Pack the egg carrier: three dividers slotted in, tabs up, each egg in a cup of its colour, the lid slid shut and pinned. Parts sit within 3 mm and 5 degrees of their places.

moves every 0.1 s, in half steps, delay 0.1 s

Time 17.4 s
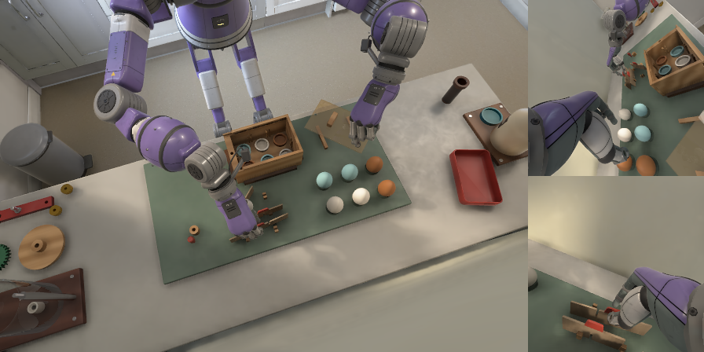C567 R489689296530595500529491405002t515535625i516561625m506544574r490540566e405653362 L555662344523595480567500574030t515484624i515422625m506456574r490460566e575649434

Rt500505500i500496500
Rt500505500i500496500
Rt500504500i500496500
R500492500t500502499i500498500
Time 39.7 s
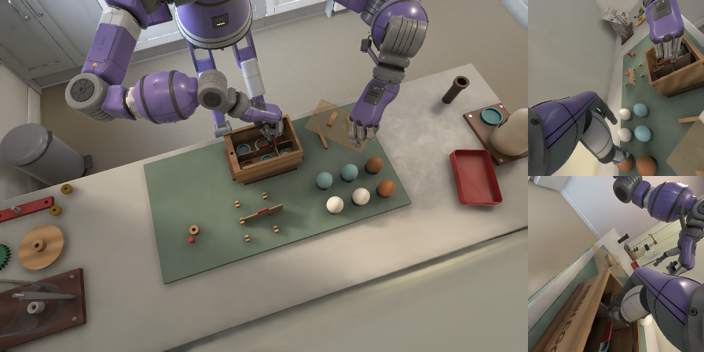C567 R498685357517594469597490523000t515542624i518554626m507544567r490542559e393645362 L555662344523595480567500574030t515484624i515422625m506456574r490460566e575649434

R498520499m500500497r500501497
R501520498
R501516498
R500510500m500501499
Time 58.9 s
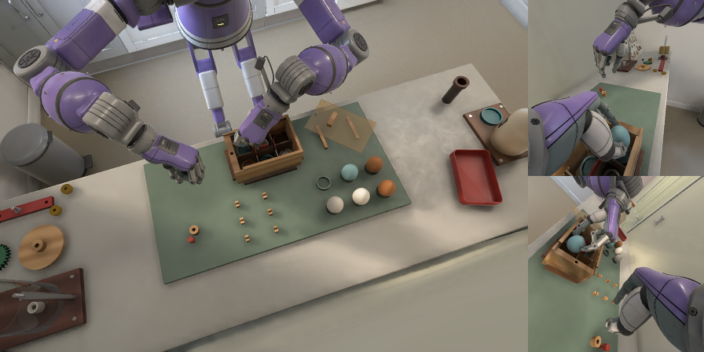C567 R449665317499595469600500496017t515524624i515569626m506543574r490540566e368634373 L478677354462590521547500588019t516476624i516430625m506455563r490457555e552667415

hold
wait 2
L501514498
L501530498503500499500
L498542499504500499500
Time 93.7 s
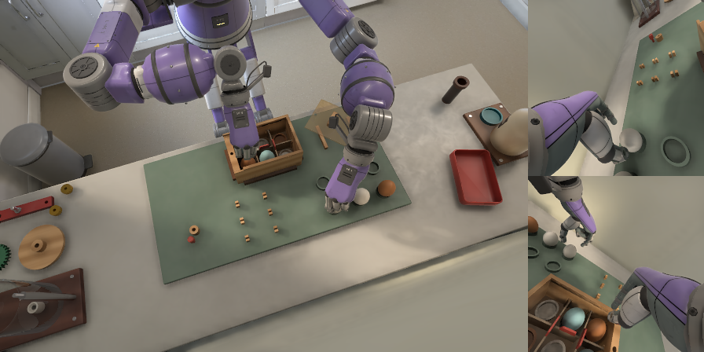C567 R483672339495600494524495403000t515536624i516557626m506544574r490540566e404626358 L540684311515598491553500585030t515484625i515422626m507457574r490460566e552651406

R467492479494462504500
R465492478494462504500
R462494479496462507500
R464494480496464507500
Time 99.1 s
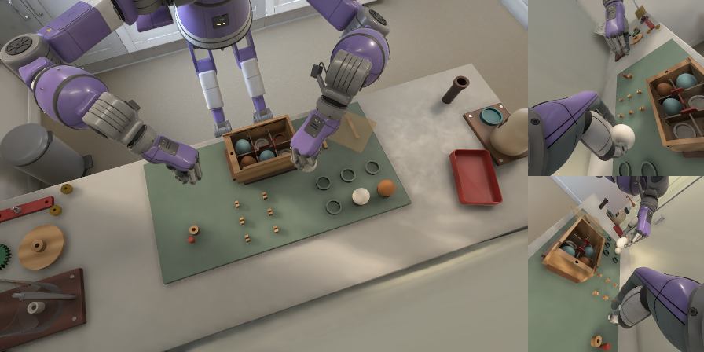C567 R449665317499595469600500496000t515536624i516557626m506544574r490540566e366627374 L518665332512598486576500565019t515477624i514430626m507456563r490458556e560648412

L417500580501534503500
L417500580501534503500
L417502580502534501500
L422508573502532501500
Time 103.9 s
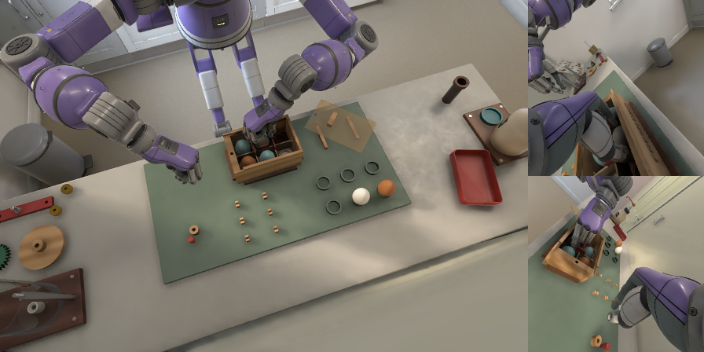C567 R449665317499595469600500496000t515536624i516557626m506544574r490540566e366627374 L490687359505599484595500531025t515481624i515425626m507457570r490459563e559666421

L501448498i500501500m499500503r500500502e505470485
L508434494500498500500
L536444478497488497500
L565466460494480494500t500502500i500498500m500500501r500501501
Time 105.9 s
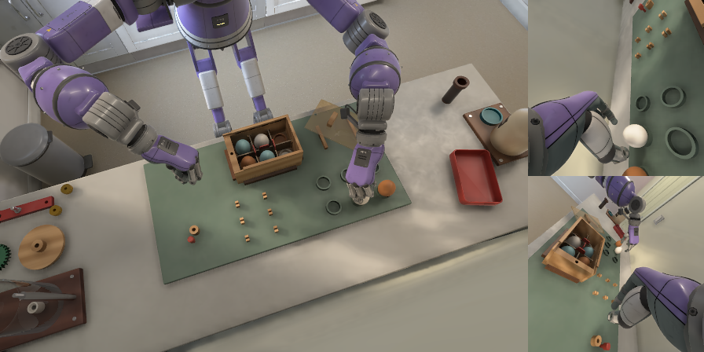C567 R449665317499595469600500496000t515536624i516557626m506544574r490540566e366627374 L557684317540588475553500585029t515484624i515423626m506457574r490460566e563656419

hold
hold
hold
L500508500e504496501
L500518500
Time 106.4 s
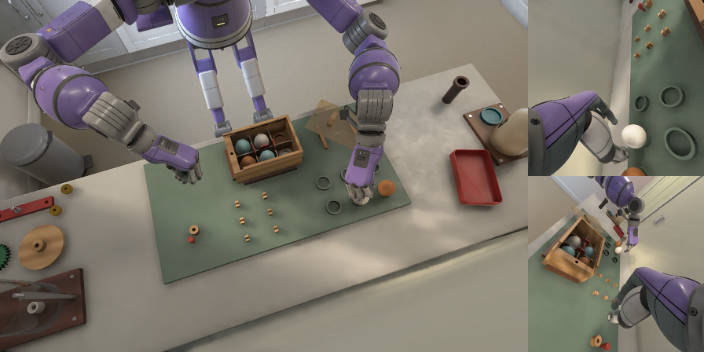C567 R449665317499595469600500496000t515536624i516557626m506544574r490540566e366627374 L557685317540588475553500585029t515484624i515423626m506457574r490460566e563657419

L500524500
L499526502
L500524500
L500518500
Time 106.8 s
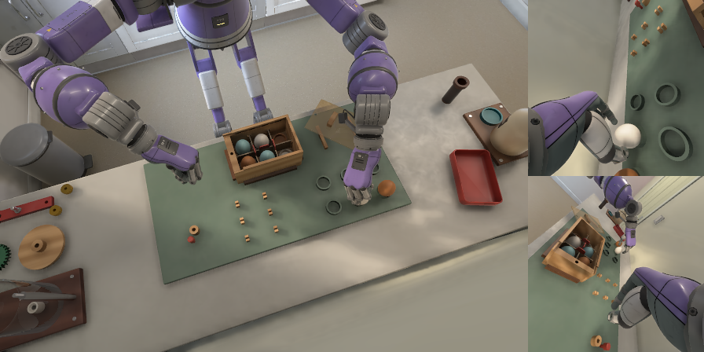C567 R449665317499595469600500496000t515536624i516557626m506544574r490540566e366627374 L557690317540588475553500585029t515484624i515423626m506457574r490460566e563658420

L500510500
hold
hold
Lt500496500i500504500
Lt500494500i500506500
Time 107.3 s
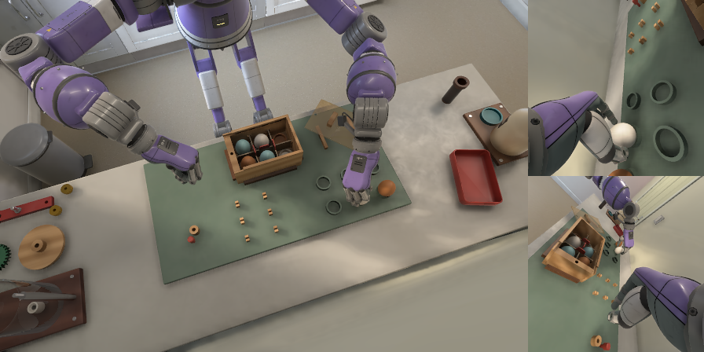C567 R449665317499595469600500496000t515536624i516557626m506544574r490540566e366627374 L557692317540588475553500585029t515484624i515423626m506457574r490460566e563659420

Li500506500
Lt500495500i500506500
Lt500498500i500504499
Lt500494499i500508498m500500498r500500498
Lt501489498i501512497m500500497r500500497
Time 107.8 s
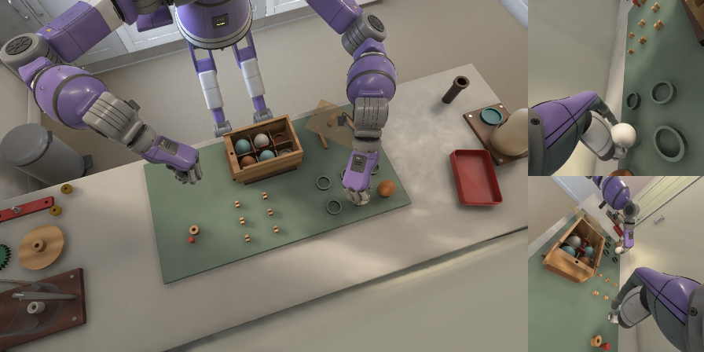C567 R449665317499595469600500496000t515536624i516557626m506544574r490540566e366627374 L557692317540588475553500585022t515479625i515428626m506457574r490460566e563659420

Lt501488497i501512497m500500497r500500497
Lt501487497i502513497m500500497r500500497
L500498500m500500497r500500497
L500494500m500500497r500500497
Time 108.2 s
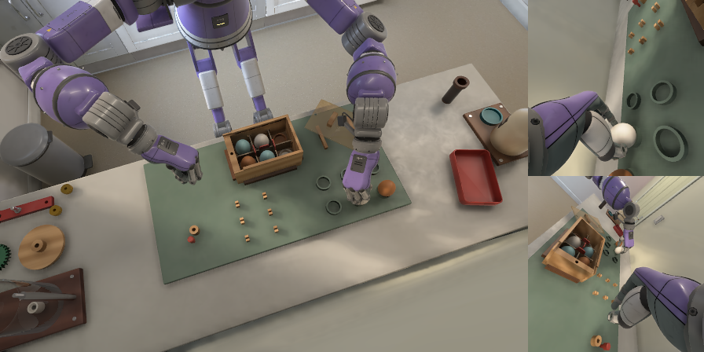C567 R449665317499595469600500496000t515536624i516557626m506544574r490540566e366627374 L557692317540588475553500585020t515478624i515429625m506457570r490459563e563659420

L500482500i501514497m500500497r500500497
L500464500t500487497m500500497r500499497
L500440500m500500497r500499497
L497418501m500500497
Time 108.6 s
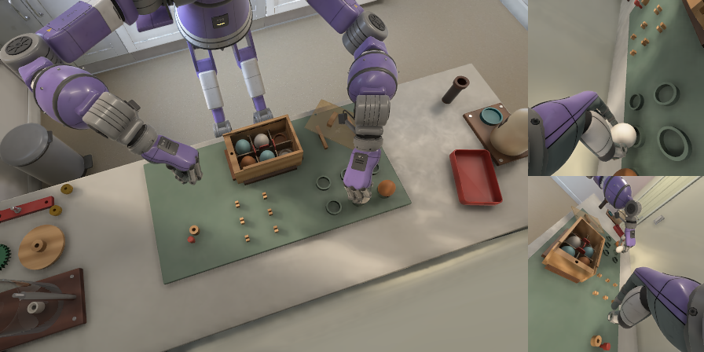C567 R449665317499595469600500496000t515536624i516557626m506544574r490540566e366627374 L557688317540588475553500585020t515478624i515429625m506457566r490459559e563658420

L489408507
L476416515500498500500m500499499r500499499
L452440533
L428466548502496501500
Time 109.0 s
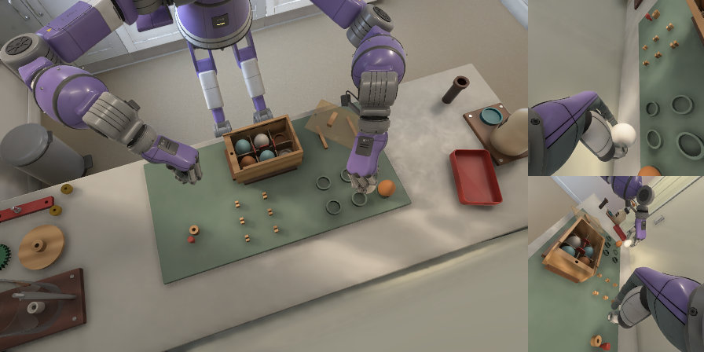C567 R449665317499595469600500496000t515536624i516557626m506544574r490540566e366627374 L555670318540588475553500585020t515478624i514429625m506457563r490458557e564651418

L415488555502496501500
L410496557500496500500
L409500559500496500500e496508499
L412500558502494501500e492504491
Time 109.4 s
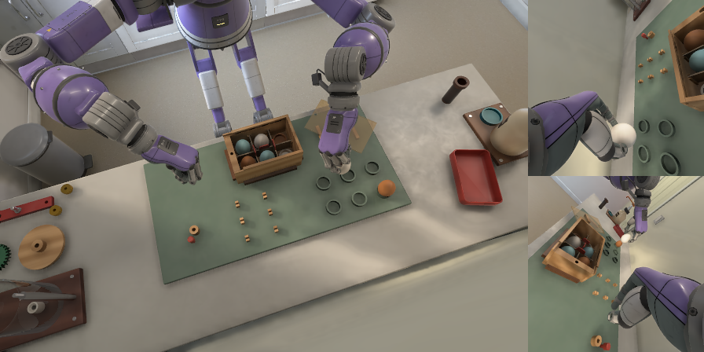C567 R449665317499595469600500496000t515536624i516557626m506544574r490540566e366627374 L537665330541588476551501586021t515478624i514429625m506456563r490458556e565652420

L409498559
L410498557502496501500
L413504556502496501500
L420512552500496500500
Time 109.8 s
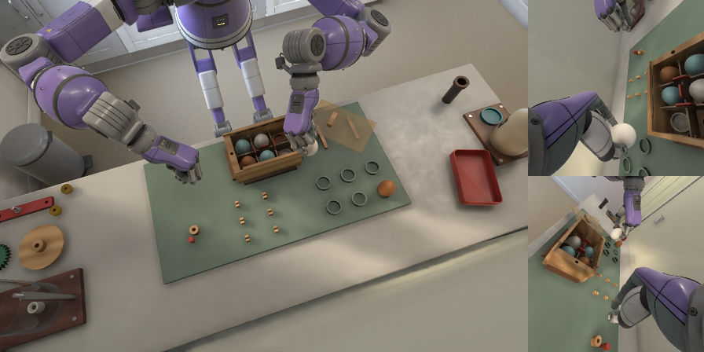C567 R449665317499595469600500496000t515536624i516557626m506544574r490540566e366627374 L518665342541588477548500588021t515478624i514429625m506456563r490458556e562654417

L447534533
L476554515502498501500
L495554503
L500540500
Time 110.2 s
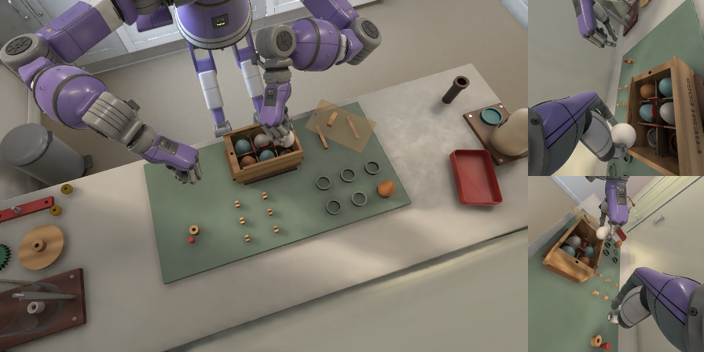C567 R449665317499595469600500496000t515536624i516557626m506544574r490540566e366627374 L507672350542588478545500589021t515478624i514429625m506456563r490458556e558659415

L500522500
R500500500
Lt499487497i503514497m500499499r500499499
hold
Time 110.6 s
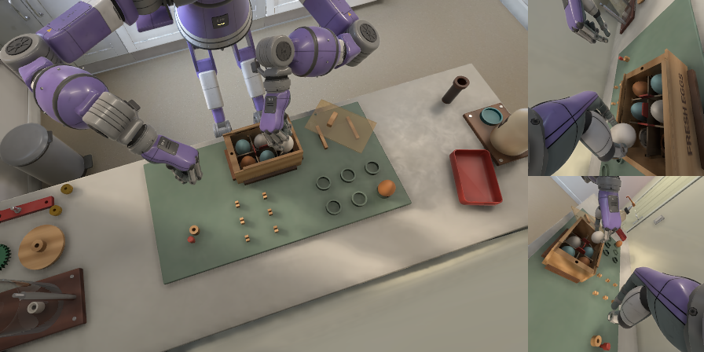C567 R449665317499595469600500496000t515536624i516557626m506544574r490540566e366627374 L506677350542588479545500589021t515478624i514429625m506456563r490458556e558661416

hold
L500516500499500497500
L500532500498500493500
L502542501
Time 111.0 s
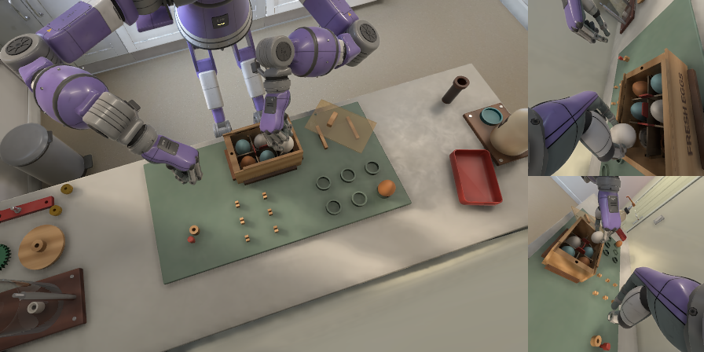C567 R449665317499595469600500496000t515536624i516557626m506544574r490540566e366627374 L507679350542588478545500589021t513478624i516429625m506455562r490457555e558662417

L503542499
L503536499t502487498i501514497
L503526499e504504508
L503516499
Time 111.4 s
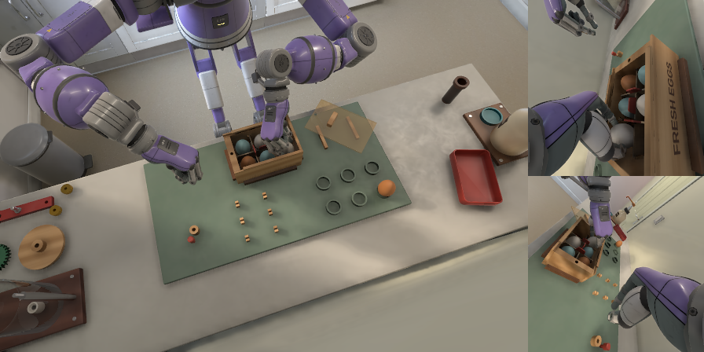C567 R449665317499595469600500496000t515536624i516557626m506544574r490540566e366627374 L507687350544587478545499589021t513478624i516429625m506455562r490457555e558666419

L501504498
hold
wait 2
Lt501493499i501507499
Lt499500500i500501500
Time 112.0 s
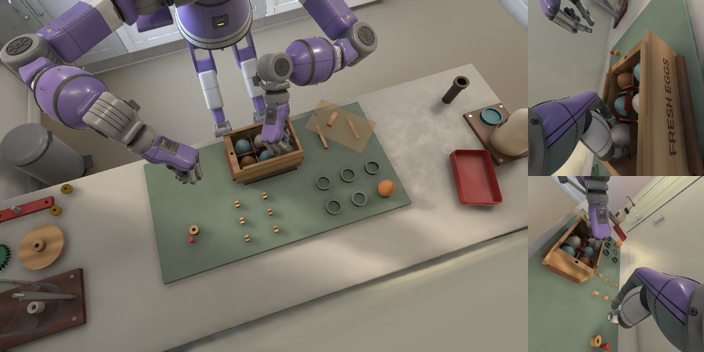C567 R449665317499595469600500496000t515536624i516557626m506544574r490540566e366627374 L507689350544587478545499589021t514478624i515430625m506455562r490457555e558666420

Lt500501500i500499500
Lt500502500i500499500
Lt500502500i500498500
Lt500502500
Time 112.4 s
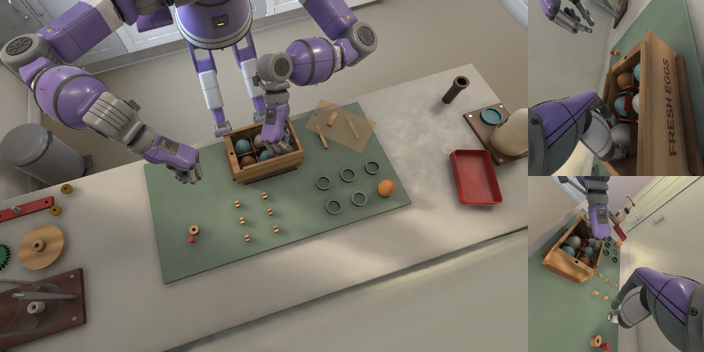C567 R449665317499595469600500496000t515536624i516557626m506544574r490540566e366627374 L507689350544587478546499589024t514480625i515428626m506455562r490457555e558666420

Lt500503500
hold
Li500498500
Lt499503500
L499494502
L497482503t499504500
L492464504
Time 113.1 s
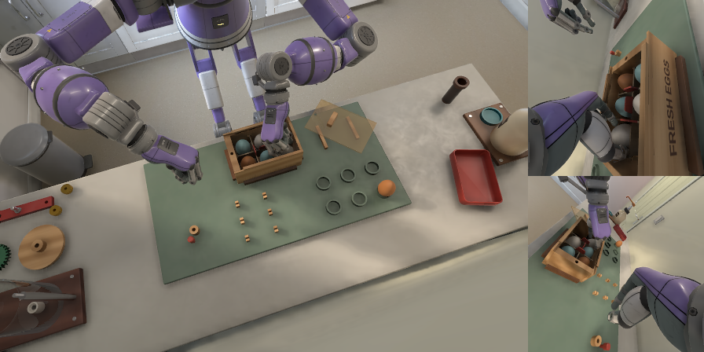C567 R449665317499595469600500496000t515536624i516557626m506544574r490540566e366627374 L507688350544587478545499589026t515481624i515426626m506455562r490457555e558666420

L490442505
L508434496500496500500t500499500m500501503r500501503
L539444483500490500500t501498500m500501506r500501505
L569466470502482501500t501501500i500497500r500501505
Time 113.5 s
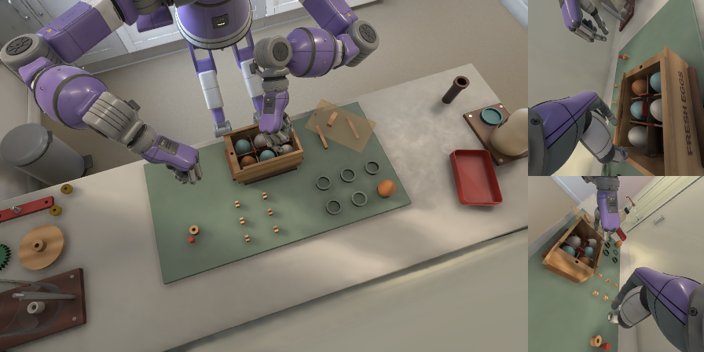C567 R449665317499595469600500496000t515536624i516557626m506544574r490540566e366627374 L508676350545587479544499590028t514483624i515425626m506456564r490457557e557661416

L588488461502478501500m500500506r500501505
L598502458499476502500m500500506r500501505
L598506458497478501500r500501504
L598508458498476499500m500500503r500501503e518486516
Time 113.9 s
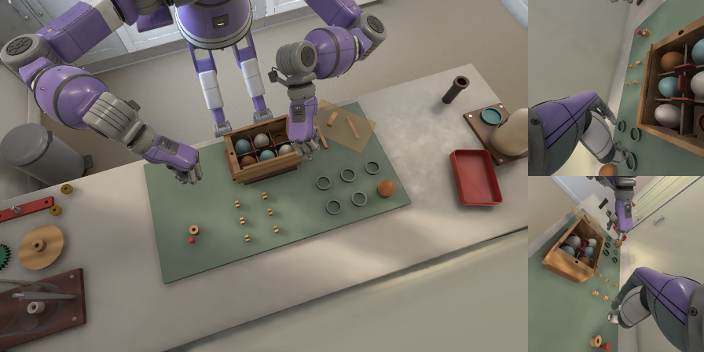C567 R449665317499595469600500496000t515536624i516557626m506544574r490540566e366627374 L527674342547588487528499596030t515484624i515423626m506456572r490459564e562658418

L598508458500476500500
L598508456499474502500
L597510460497476501500
L600510459498474499500
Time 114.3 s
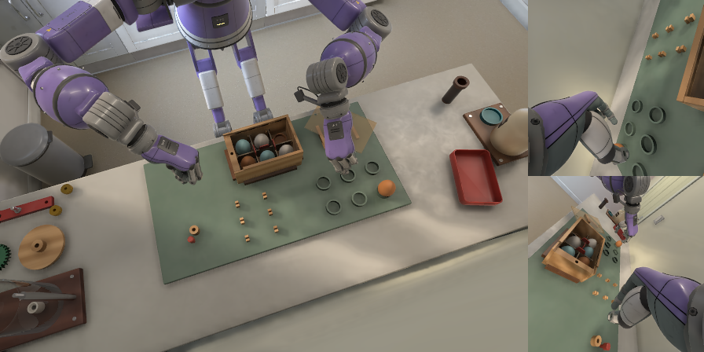C567 R449665317499595469600500496000t515536624i516557626m506544574r490540566e366627374 L548676333547588496510499599030t515485624i515422626m506456574r490460566e564655420

L596512457500474500500
L591514460497476501500
L586522463498478499500
L566530473498484499500
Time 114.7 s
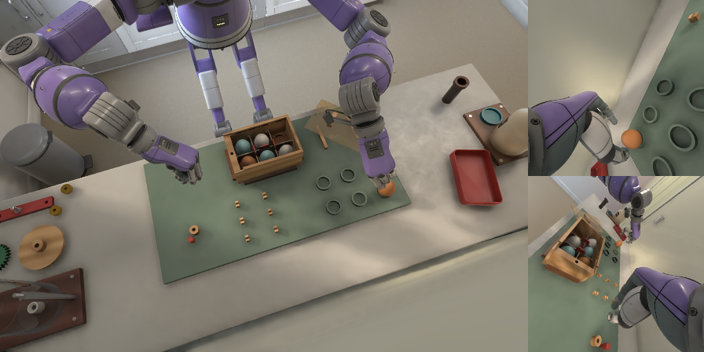C567 R449665317499595469600500496000t515536624i516557626m506544574r490540566e366627374 L569679325547588504492500600030t515485624i515422626m506456574r490460566e563653417

L530534485
L508528494498498499500
L501514498
hold
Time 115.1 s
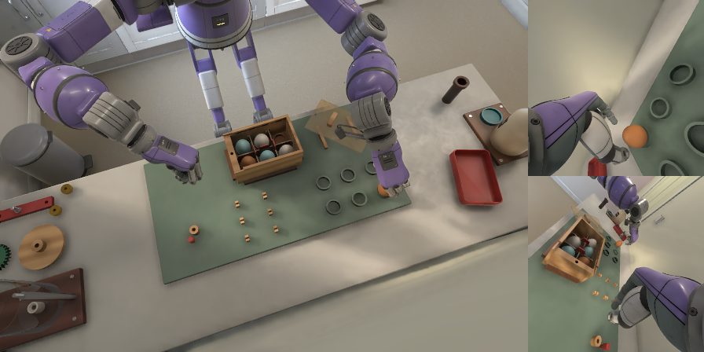C567 R449665317499595469600500496000t515536624i516557626m506544574r490540566e366627374 L575685322546588506486500599030t515485624i515422626m506456574r490460566e561654415

hold
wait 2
L500510500
L499518502
L499524502
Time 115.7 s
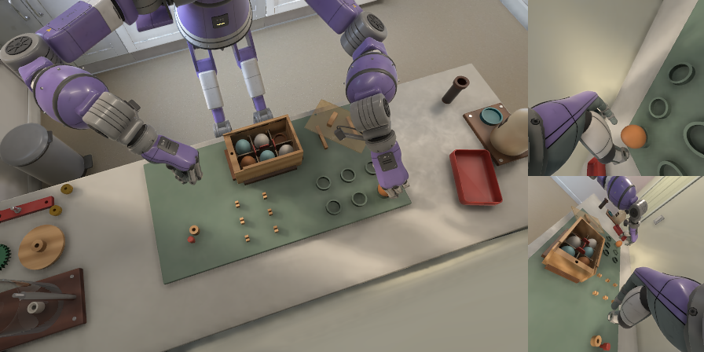C567 R449665317499595469600500496000t515536624i516557626m506544574r490540566e366627374 L575686322546588506486500599030t515485624i515422626m506456574r490460566e561655416

L500524500
L500524500
L500520500
hold
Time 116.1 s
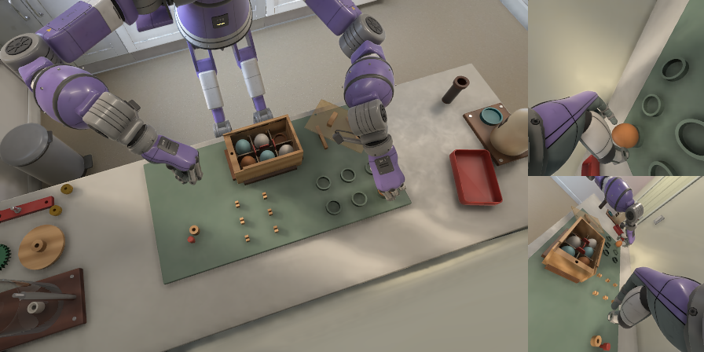C567 R449665317499595469600500496000t515536624i516557626m506544574r490540566e366627374 L575691322547588506486500599030t515485624i515422626m506456574r490460566e560657416

hold
Lt500497500i499503500
L500500500t500495500i499505500
Lt500495500i500506500
Lt500495500i500507500
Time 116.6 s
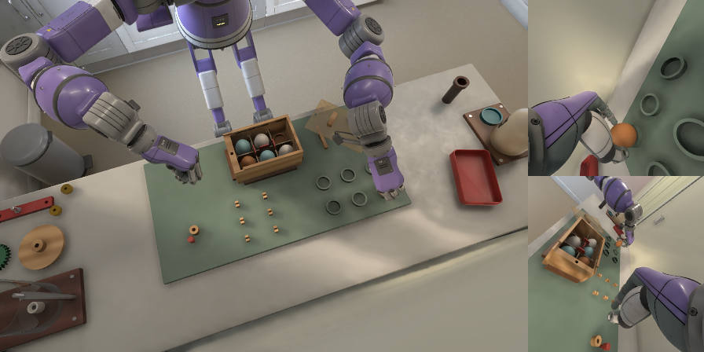C567 R449665317499595469600500496000t515536624i516557626m506544574r490540566e366627374 L575692322546588506486500599027t515482624i515425626m506456574r490460566e560658417

Lt500496500i500507500
Lt500500499i500503499
Lt500495499i501507498m500500499r500500499
Lt501490498i502511497m500500497r500500497
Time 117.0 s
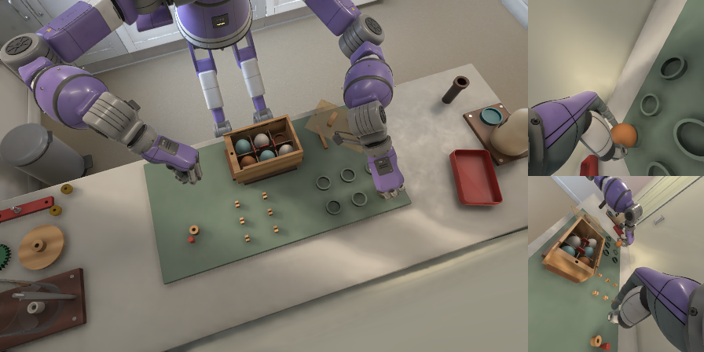C567 R449665317499595469600500496000t515536624i516557626m506544574r490540566e366627374 L575692322546588506486501599023t515480624i515428626m506456574r490460566e560658417

Lt501487498i502514497
L500498500m500500497r500500497
L500494500m500500497r500500497
L500480500t501488498m500500497
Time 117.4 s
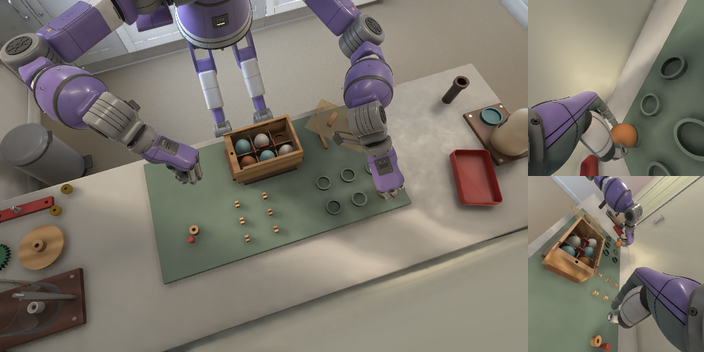C567 R449665317499595469600500496000t515536624i516557626m506544574r490540566e366627374 L575692322547588506486501599021t515478624i515430625m506456571r490460563e560657417

L500460500m500500497r500500497e508476494
L500432500m500500497
L497412501m500500497r500499497
L482406511502492501500
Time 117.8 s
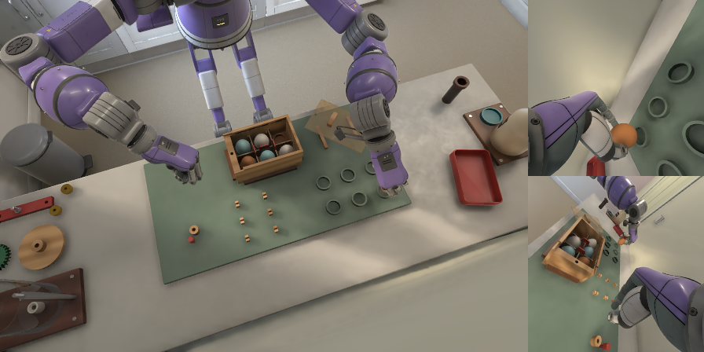C567 R449665317499595469600500496000t515536624i516557626m506544574r490540566e366627374 L575684322546588506486501599021t515479624i515430625m506456567r490459559e561653416

L460414521502484501500m500500497r500499498
L433446533500474500500
L412476545500466500500
L399494552501462498500t501487497m500499499r500499499
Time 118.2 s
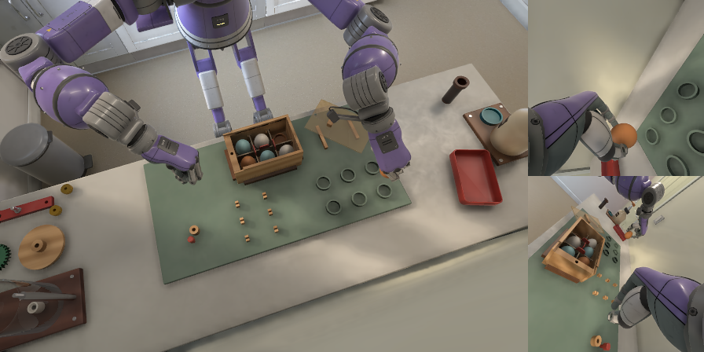C567 R449665317499595469600500496000t515536624i516557626m506544574r490540566e366627374 L567667326545589511476500597021t515479624i515430625m506456564r490458557e560648412

L402500550503462499500e464506469
L413500541502468501500e470490469
L431498530502476501500e496440480
L443500528502478501500e507404485
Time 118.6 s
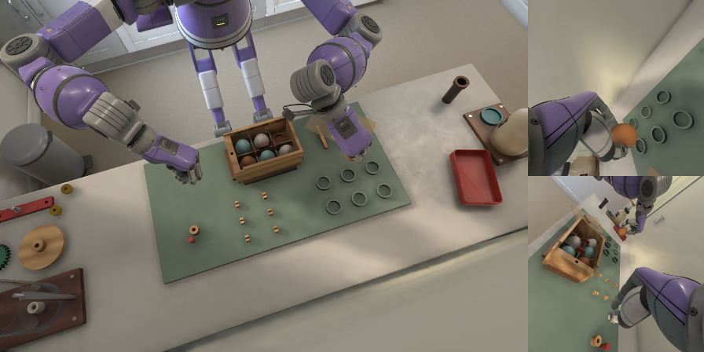C567 R449665317499595469600500496000t515536624i516557626m506544574r490540566e366627374 L547666337541588522452501588021t515479624i515430625m506455563r490457556e554648407

L443500532501474503500e499388485
L423500542501468503500e474380477
L408498550500462500500e449378471
Re500502500 L401496552500460500500e428394470
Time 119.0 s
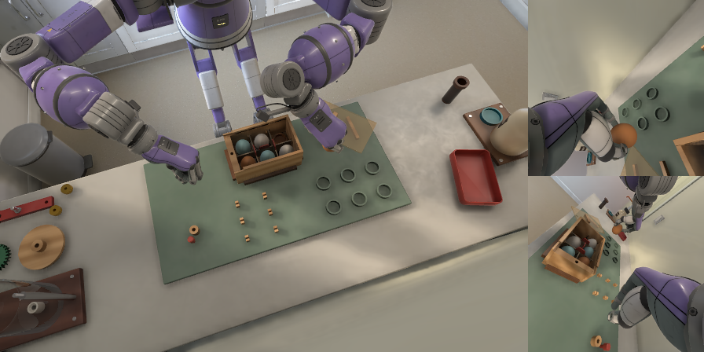C567 R449665317499595469600500496000t515536624i516557626m506544574r490540566e366627374 L533666344536588530437500577021t515479624i515430625m506455563r490457556e553626403

L401498554501460503500e419414472
L401500552501462503500e416436475
L411510547501466503500e419454478
L437538532502476501500e440478485
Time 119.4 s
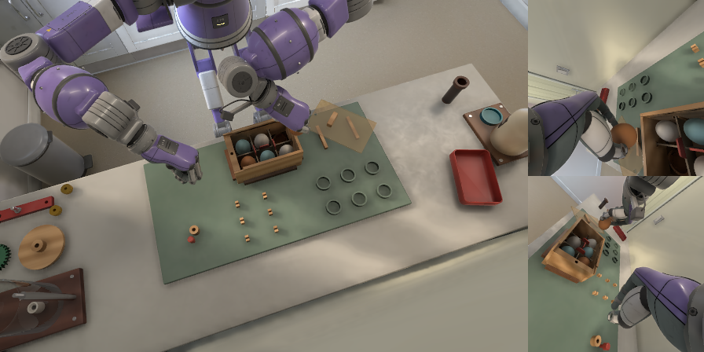C567 R449665317499595469600500496000t515536624i516557626m506544574r490540566e366626374 L512665356527588538417501556021t515479624i515430625m506455563r490457556e537607397

L467554517500488500500e458492488
L487554508e473496493
L497538503501498503500e482496496
L500522500e492496499
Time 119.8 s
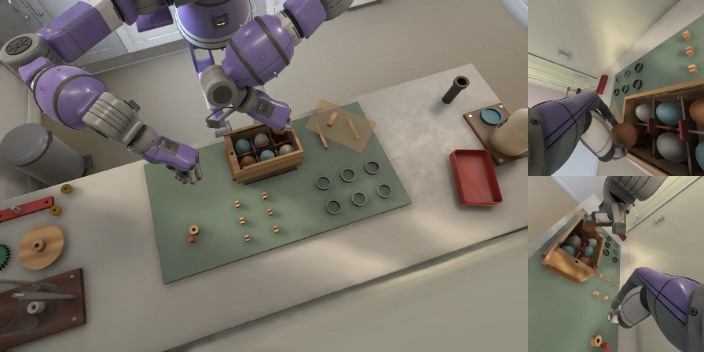C567 R449665317499595469600500496000t515536624i516557626m506544574r490540566e366627374 L503675361522588541411501546021t515479624i515430625m506455563r490457556e526604394

Le498500499
hold
hold
hold
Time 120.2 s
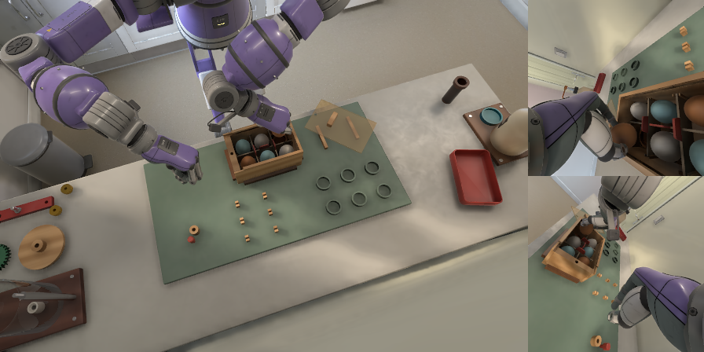C567 R449665317499595469600500496000t515536624i516557626m506544574r490540566e366627374 L503677361521588542411500545021t515479624i515430625m506455563r490457556e525603394

L502516501503500499500
L501532503507500498500
L501540503
L501542503
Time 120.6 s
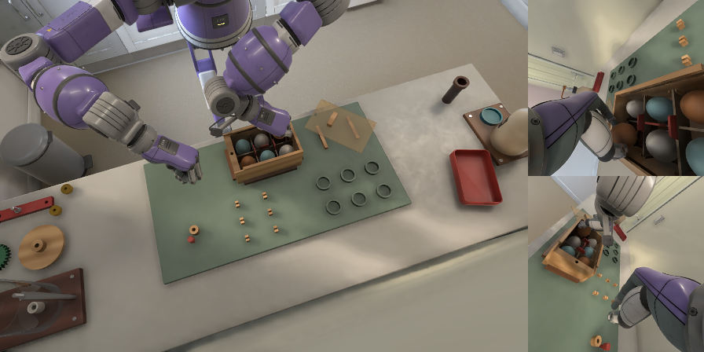C567 R449665317499595469600500496000t515536624i516557626m506544574r490540566e366627374 L504682362522587545411499545021t515479624i515430625m506455563r490457556e525606393

L501536503
L501528503
L502514501
hold
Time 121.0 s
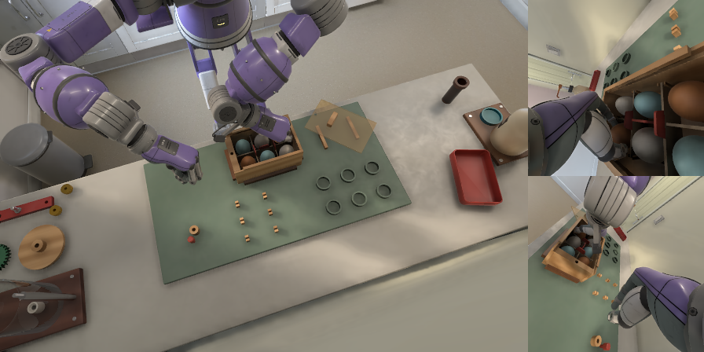C567 R449665317499595469600500496000t515536624i516557626m506544574r490540566e366627374 L504689362522587545411499545021t515479624i515430625m506455563r490457556e524611391

L500500500
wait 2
L500500500t500494499i501506499
Lt499500500i500501500
Lt500501500i500499500
Lt500501500i500498500
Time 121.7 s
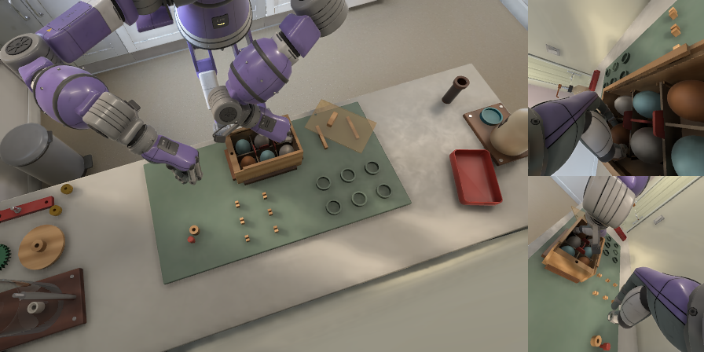C567 R449665317499595469600500496000t515536624i516557626m506544574r490540566e366627374 L504689362522587545411499545023t515480624i515429626m506455563r490457556e524611391

Lt500502500
hold
Li500498500
hold
L498492499t500502500
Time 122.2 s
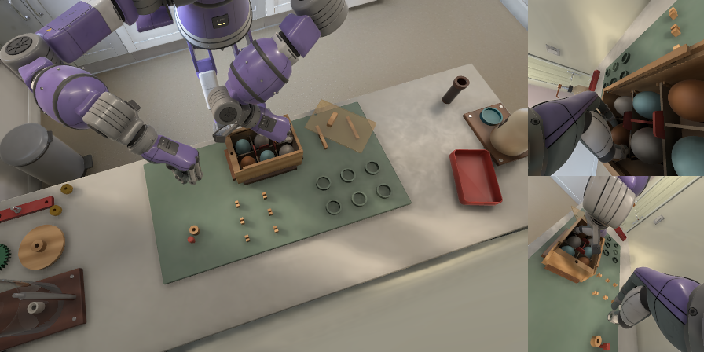C567 R449665317499595469600500496000t515536624i516557626m506544574r490540566e366627374 L504689362522587545411499545024t515480624i515428625m506455563r490457556e524611391

L497480495
L496458492
L497434491t500499500i500499500m500501503r500501503e494458511
L510428489499510502500m500501506r500502506
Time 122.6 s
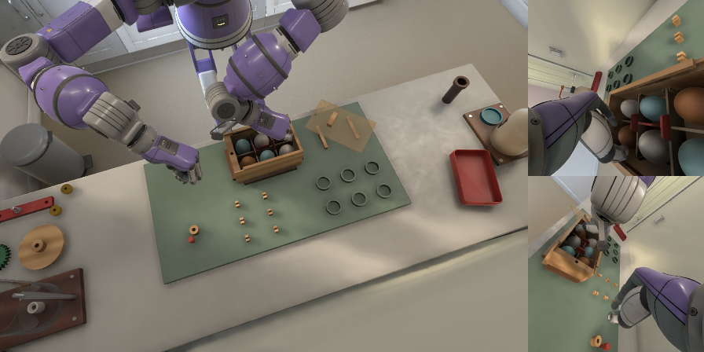C567 R449665317499595469600500496000t515536624i516557626m506544574r490540566e366627374 L503683361522587545411499545026t515482624i515427625m506455563r490457556e524609392

L535442488499524504500m500500506r500503506
L558462489499534504500m500500506r500501506
L566480492499536504500m500500505r500500504
L568488492499538504500m500501504r500500503
